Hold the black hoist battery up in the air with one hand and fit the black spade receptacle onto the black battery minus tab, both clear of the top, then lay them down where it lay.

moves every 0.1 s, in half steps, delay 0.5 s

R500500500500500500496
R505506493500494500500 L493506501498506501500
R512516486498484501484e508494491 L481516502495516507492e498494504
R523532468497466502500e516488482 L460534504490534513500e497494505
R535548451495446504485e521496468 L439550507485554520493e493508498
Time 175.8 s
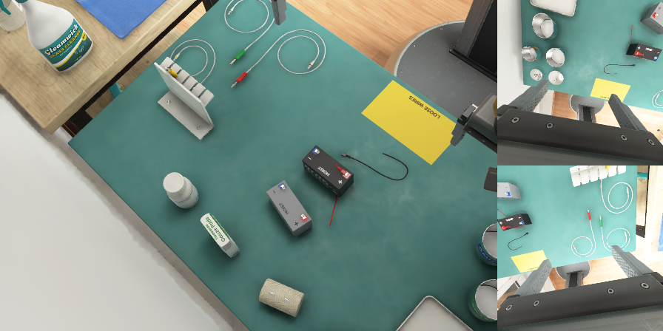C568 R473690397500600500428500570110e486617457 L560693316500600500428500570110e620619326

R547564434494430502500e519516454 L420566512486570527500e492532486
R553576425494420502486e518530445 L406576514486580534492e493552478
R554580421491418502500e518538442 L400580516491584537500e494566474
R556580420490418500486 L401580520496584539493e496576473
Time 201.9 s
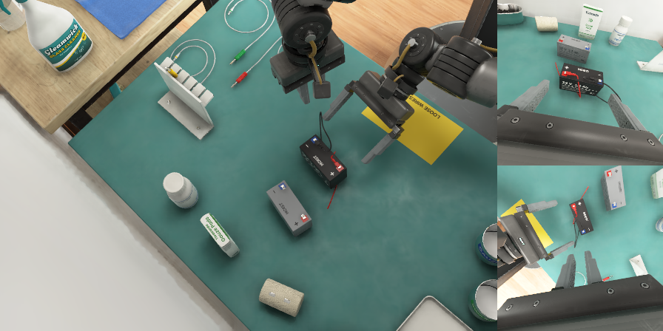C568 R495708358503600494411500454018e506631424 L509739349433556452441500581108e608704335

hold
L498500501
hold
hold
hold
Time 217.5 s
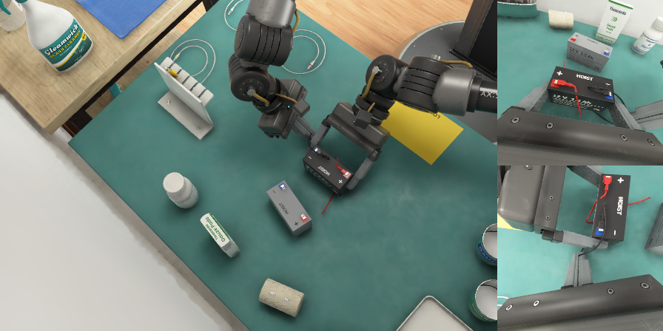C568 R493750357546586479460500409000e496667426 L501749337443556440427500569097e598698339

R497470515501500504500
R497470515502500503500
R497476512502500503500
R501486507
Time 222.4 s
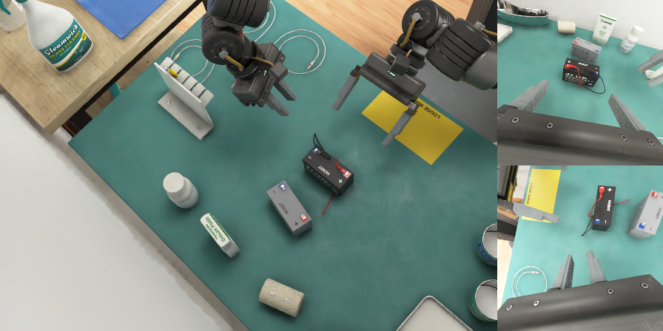C568 R483730365543588481460500408025e489650434 L516734354443556440427500569110e607723351

hold
hold
hold
hold
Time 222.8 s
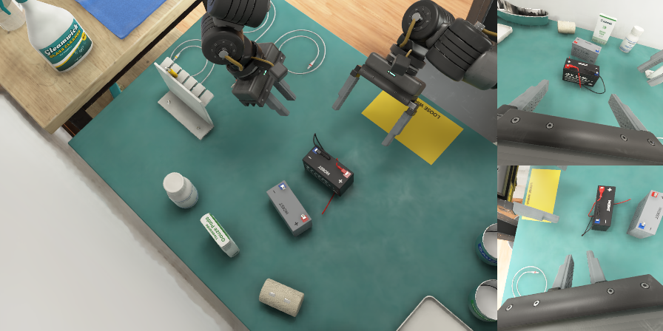C568 R483730365543588481460500408025e489650434 L516734354443556440427500569110e607723351

hold
hold
hold
hold
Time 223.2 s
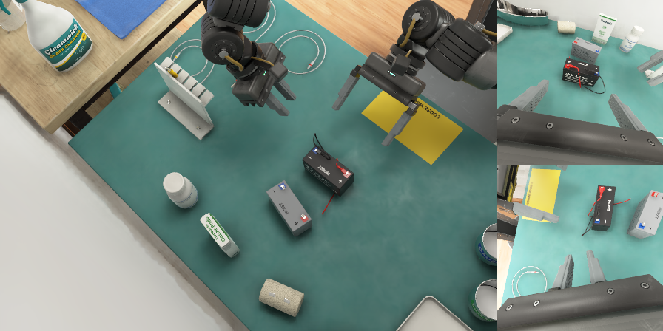C568 R483730365543588481460500408025e489650434 L516734354443556440427500569110e607723351

done
